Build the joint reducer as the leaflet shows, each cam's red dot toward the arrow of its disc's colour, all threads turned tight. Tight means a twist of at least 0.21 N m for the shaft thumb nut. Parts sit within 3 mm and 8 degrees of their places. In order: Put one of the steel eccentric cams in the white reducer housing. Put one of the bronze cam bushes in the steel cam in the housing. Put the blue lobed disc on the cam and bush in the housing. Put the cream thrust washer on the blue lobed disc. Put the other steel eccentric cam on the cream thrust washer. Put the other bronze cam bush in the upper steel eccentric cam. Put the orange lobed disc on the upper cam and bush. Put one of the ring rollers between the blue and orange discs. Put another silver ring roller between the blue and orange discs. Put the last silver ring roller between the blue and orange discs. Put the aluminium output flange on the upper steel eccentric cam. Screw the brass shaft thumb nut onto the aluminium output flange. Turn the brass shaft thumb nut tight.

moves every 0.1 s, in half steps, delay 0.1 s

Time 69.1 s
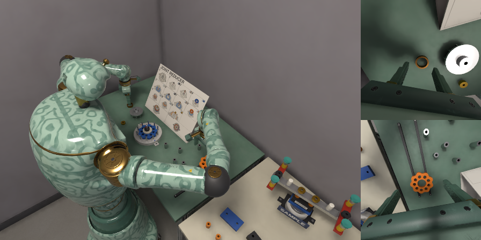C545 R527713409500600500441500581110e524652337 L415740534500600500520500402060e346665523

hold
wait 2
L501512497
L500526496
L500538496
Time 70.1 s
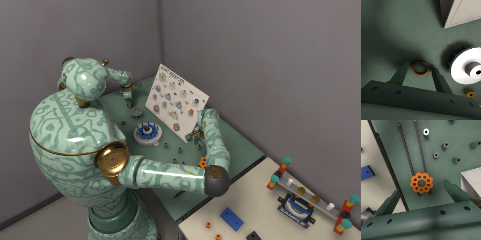C545 R527713409500600500441500581110e524652337 L415750533499600500520500402060e348668524

hold
hold
L499500498502500499460
L499500498502500499460
L500498500500500500460
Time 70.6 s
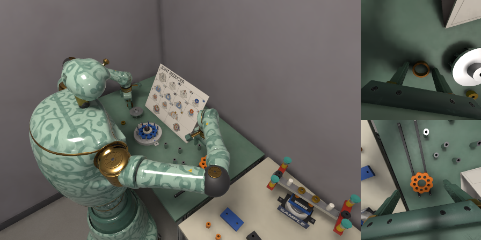C545 R527713409500600500441500581110e524652337 L415751533500600500520500402048e349668524

L500498500500500500490
L500494500500500500490
L499476498500500500490
L501450497
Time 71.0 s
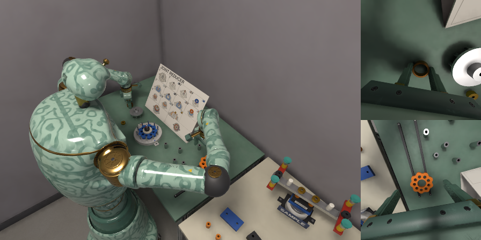C545 R527713409500600500441500581110e524652337 L415750533500600500520500402040e348668524

L506420487
L515402472
L531412445
L545434422
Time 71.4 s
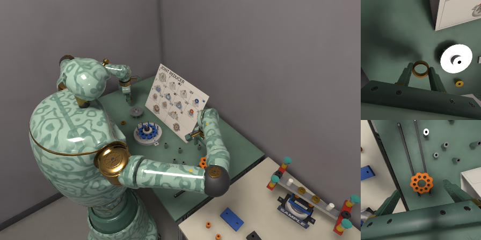C545 R526713409500600500441500581110e524652337 L417735531500600501520501402040e346664523

L555454407e558494520
L557466398e573490523
L557470396e582492522
L557470396
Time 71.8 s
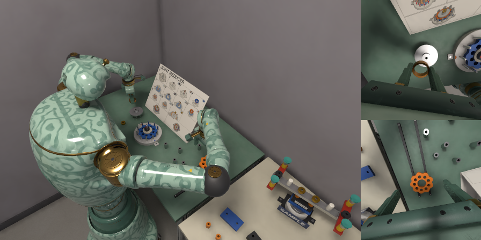C545 R527713409500600500441500581110e524652337 L427724512500600501520501402040e357663527

L558468397
L557470398
L557470396
L556478397
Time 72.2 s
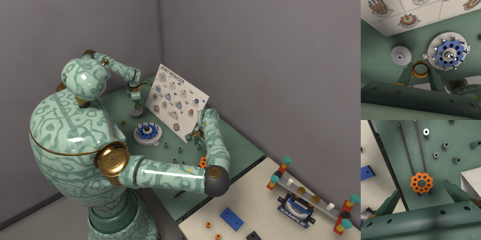C545 R527713409500600500441500581110e524652337 L440717490499600501520501402040e379660530

L548510411
L536548430
L520580461
L506592487
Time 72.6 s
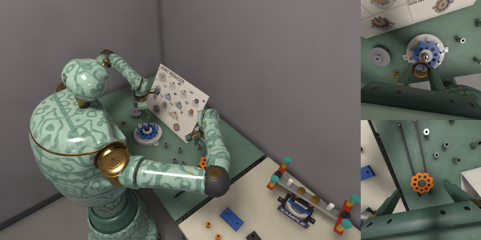C545 R527713409500600500441500581110e524652337 L450719471499600501520501402040e402659525

L499576498
L497548499
L497522499
hold
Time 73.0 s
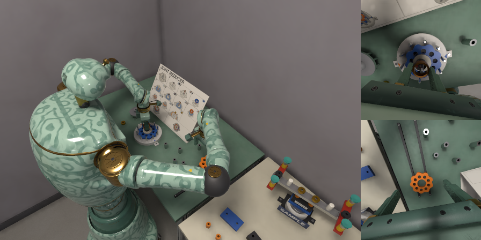C545 R526713410500600500441500581110e524652337 L451735470499600500520500402040e404670524

hold
hold
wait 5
L506502501499500506500
L508506502497500514500
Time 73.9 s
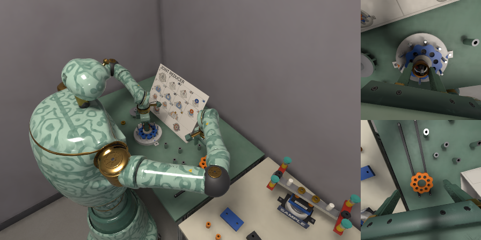C545 R527713409500600500441500581110e524652337 L451736470499600500520500402040e404671524

L503506501496500519500
L497504499496500517500
L494504499499500510500
L494504499
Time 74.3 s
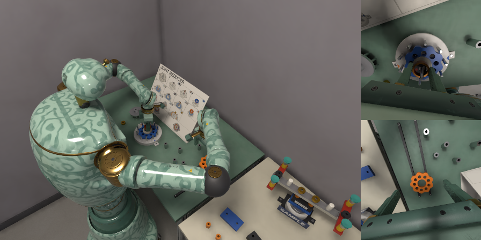C545 R527713409500600500441500581110e524652337 L452737470488599497520500402040e408670522

L494502499
L494502499499500498500
L494502499500500493500e486514504
L497504499503500486500
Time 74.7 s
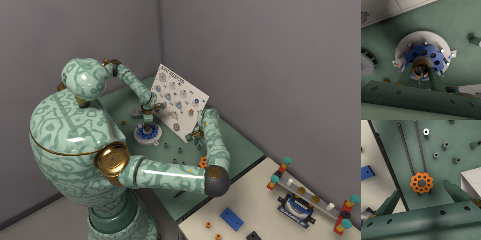C545 R527713409500600500441500581110e524652337 L450738470487599497520500402040e408671522

L499506498504500483500
L502506499504500483500
L502508499503500489500
L500510500
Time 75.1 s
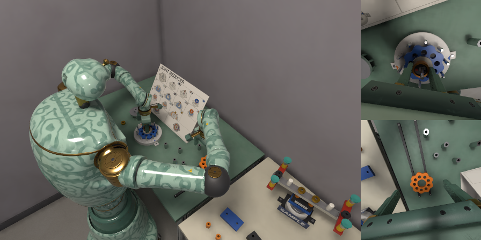C545 R527713409500600500441500581110e524652337 L451739470498600500520500402040e404674523

L500506500
hold
hold
L500500500500500500512
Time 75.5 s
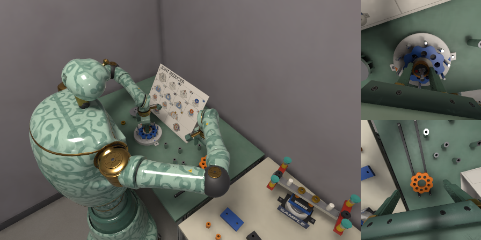C545 R526713409500600500441500581110e524652337 L451740470500600500520500402040e403675523

hold
hold
hold
L500496500
L500478500
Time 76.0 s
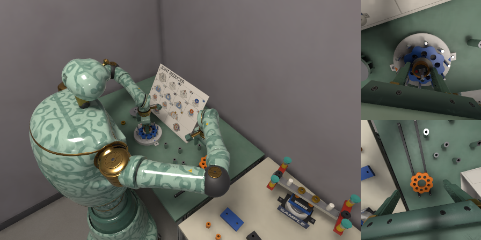C545 R527713409500600500441500581110e524652337 L451740470499600500520500402052e403675523

L500452500
L498420501
L495404510
L484426546
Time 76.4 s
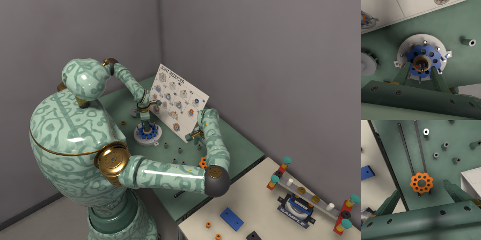C545 R527713409500600500441500581110e524652337 L451731470500600500520500402052e404668524

L473464585
L468490607
L465502614
L466506611
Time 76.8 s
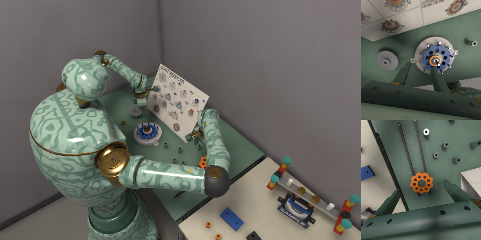C545 R526713409500600500441500581110e524652337 L446720486500600500520500402052e388661529

L467506613
L466506611
L465508614
L465506614
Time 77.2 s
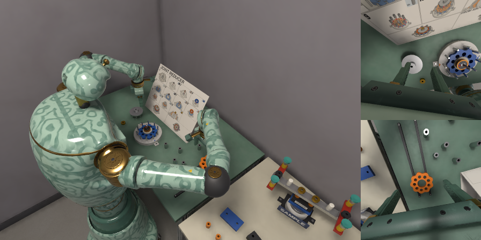C545 R527713409500600500441500581110e524652337 L439722510500600500520500402052e370663529

L466506611
L467506613
L468506610
L469506605
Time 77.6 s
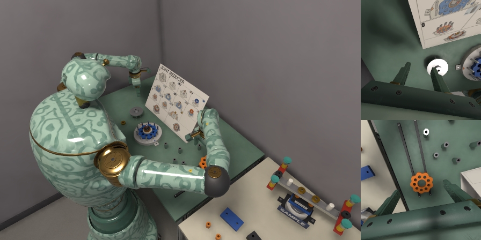C545 R527713409500600500441500581110e524652337 L432723534500600500520500402052e360663528

L472506595
L479504568
L489502542
L496500519
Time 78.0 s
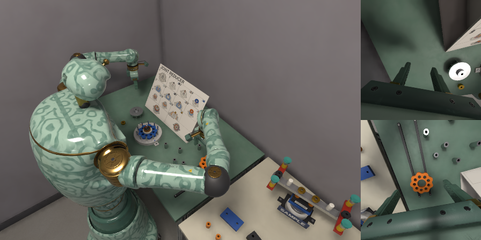C545 R526713409500600500441500581110e524652337 L426725554500600499520499402052e359664528

hold
hold
hold
B497502500
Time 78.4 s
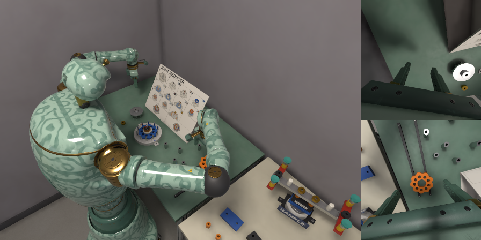C545 R527713409500600500441500581110e524652337 L426725557500600500520500402052e359664528

B487506500
B476511500
B471514500
B474514500
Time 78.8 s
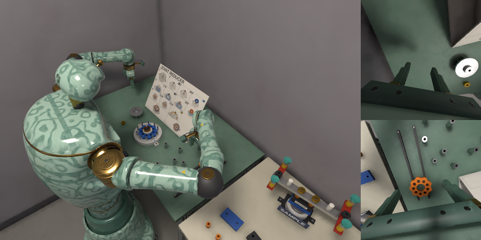C545 R519713408500600500441500581110e518652336 L418725555500600500520500402052e353664527

B483509500
L506502501498500501500
hold
hold
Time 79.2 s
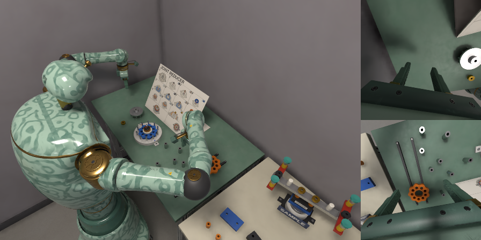C545 R512713407500600500441500581110e510652334 L411725554500600500520500402052e345664525

hold
hold
hold
hold
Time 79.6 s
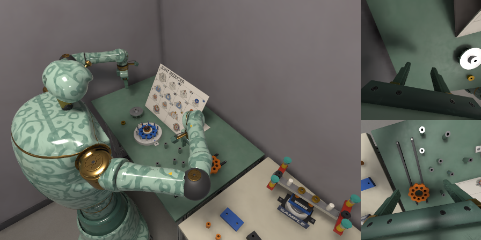C545 R512713407500600500441500581110e510652334 L411725554500600500520500402052e345664525

R507506503500516500500
R514516508500534500500
R525526513500554500500
R533534515500570500500
